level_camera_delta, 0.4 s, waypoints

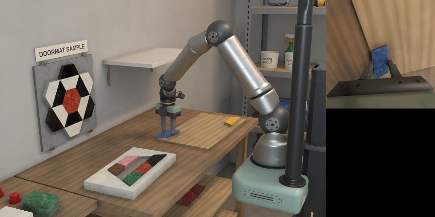R 12 604 1749, 0 100 0, 75 0 -67, 44. Camera 1490, -1 28 96, 100 2 0

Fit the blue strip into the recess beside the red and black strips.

R504481482500497500490
